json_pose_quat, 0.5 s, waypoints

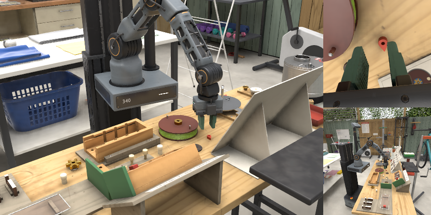R 509 137 47, 0 0 -100, 25 97 0, 30. Base. Camera 1475 -488 630, -83 38 -41, 43 90 -2
{"arm": {"position": [0.509, 0.137, 0.047], "rotation": [0.000, 0.128, 0.992, -0.002], "gripper": 0.030}, "base": [0.000, 0.000, 0.000]}

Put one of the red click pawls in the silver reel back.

{"arm": {"position": [0.505, 0.147, 0.001], "rotation": [0.002, 0.123, 0.992, 0.000], "gripper": 0.029}}
